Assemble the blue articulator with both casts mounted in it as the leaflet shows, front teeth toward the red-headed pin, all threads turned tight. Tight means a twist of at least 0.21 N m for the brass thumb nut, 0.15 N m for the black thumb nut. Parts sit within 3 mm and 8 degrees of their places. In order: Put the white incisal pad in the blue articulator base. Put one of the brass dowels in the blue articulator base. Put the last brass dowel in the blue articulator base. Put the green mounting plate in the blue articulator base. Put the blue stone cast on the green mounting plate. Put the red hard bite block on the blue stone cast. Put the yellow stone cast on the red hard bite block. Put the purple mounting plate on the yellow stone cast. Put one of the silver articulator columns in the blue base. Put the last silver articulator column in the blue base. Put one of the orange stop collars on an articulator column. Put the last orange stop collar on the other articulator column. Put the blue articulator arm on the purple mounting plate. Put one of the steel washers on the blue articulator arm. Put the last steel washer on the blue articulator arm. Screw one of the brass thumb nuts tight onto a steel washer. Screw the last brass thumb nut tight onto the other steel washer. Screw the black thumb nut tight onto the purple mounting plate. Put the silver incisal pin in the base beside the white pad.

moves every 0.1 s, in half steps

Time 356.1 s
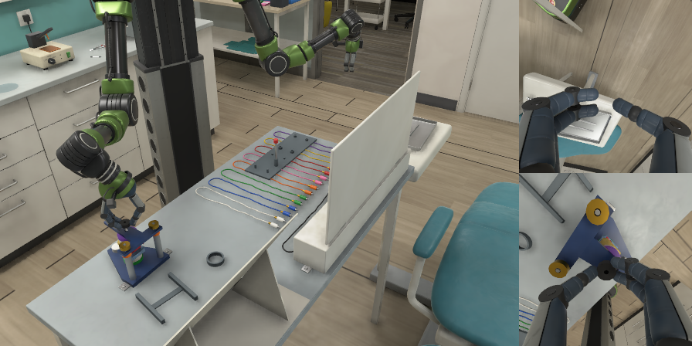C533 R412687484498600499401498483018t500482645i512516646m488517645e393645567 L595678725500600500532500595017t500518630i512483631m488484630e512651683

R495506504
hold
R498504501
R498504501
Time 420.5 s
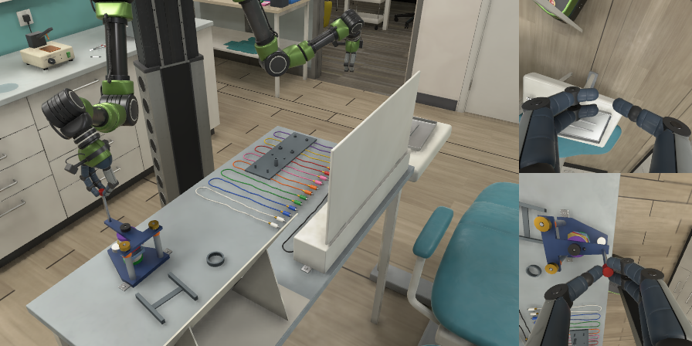C533 R398668493492600505410491542005t500489644i512510646m488510646e390649575 L595678725500600499532501595017t500518630i512483631m488484630e512651683

R498508501
R498508501
R498508501
hold
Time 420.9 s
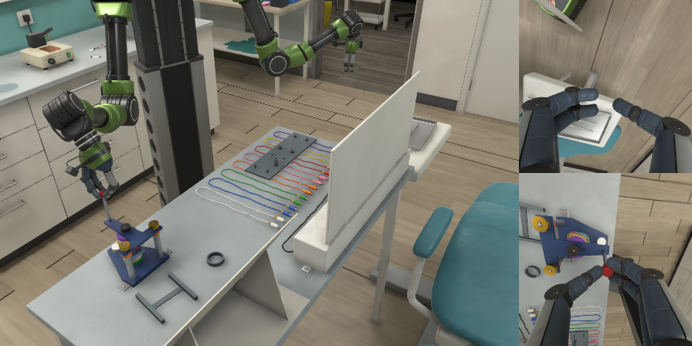C533 R398669493492600505410491542005t500489644i512510646m488510646e390649576 L595678725500600499532500595017t500518630i512483631m488484630e512650683

hold
hold
R497516503m500490496
R497534503
R497552503
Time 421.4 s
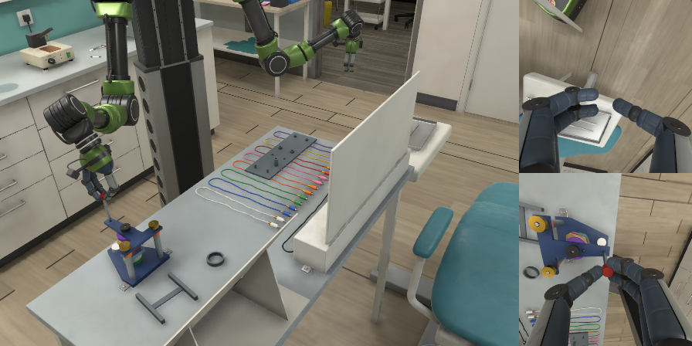C533 R398672493492600505410491542004t500489644i512510646m488510646e390649577 L595678725500600499532500595017t500518630i512483631m488484630e512651683

R497560503
R497566503
R498564501
R497554500
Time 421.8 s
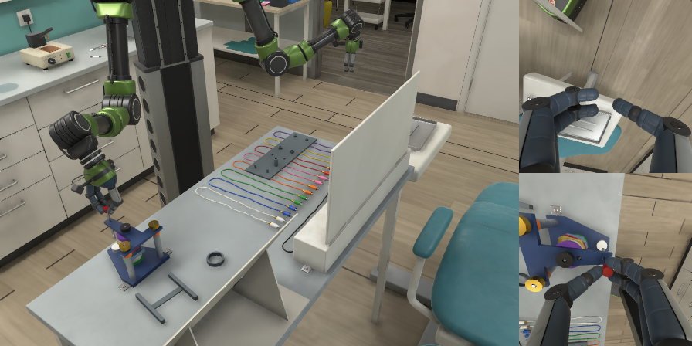C533 R398684493492600505410491542004t500489644i512510646m488510646e390651581 L595678725500600499532501595017t500518630i512483631m488484630e512651683

R498542501
R498526501
hold
hold
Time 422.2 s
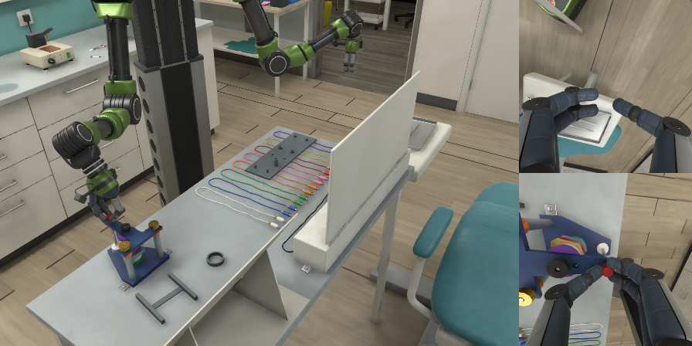C533 R398690493492600505410491542004t500489644i512510646m488510646e390651582 L595678725500600499532501595017t500518630i512483631m488484630e512650683

hold
Rt500507497i500493497m500493497
R498498501500502500500t500502499i500498499m500498499
Rt500499500i500501500m500501500
R498496501500500500500t500498500i500502500m500502500
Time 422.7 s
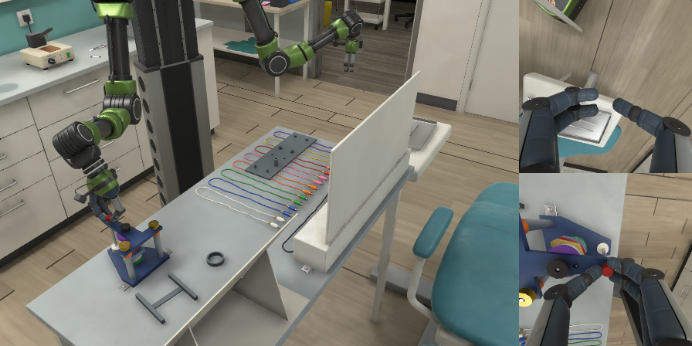C533 R398690493492600505410491543007t500487645i512511646m488511646e390651582 L595678725500600499532500595017t500518630i512483631m488484630e512650683

R498482501t500497500i500503500m500503500
R497462503t500500499i500501500m500500499
R495436504t500496500i500506500m500506500
R494420505t500487500i500514500m500514500
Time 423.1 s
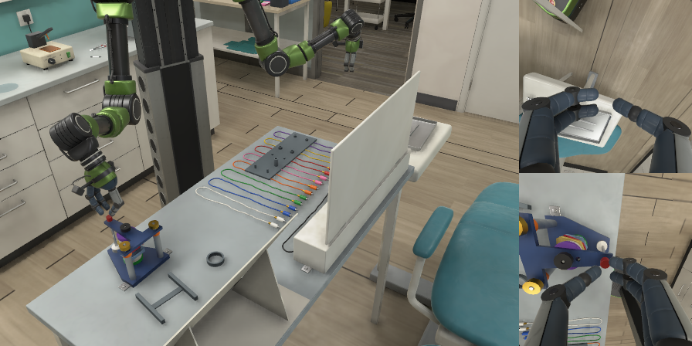C533 R398682494492600505410491542013t500484644i512515646m488515646e390651581 L595678725500600500532500595017t500518630i512483631m488484630e512650683

R491416511t500478501i500522500m500522501
R486424517t500479501i500521500m500521500
R481444524i500514500m500514500
R480466528
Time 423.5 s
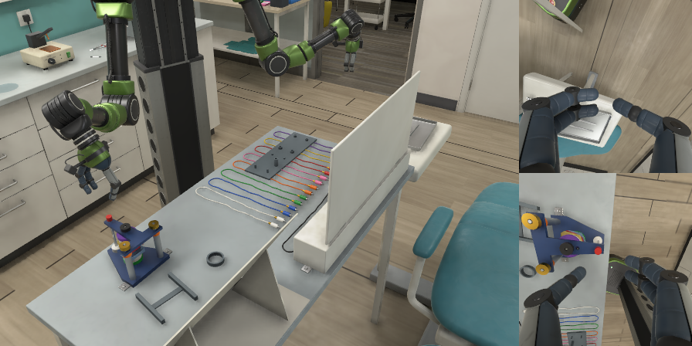C533 R396670496492600505410491543055t500463645i512535646m488535646e389650579 L595678725500600500532500595017t500518630i512483631m488484630e512650683

R481490524
R486504517
hold
hold
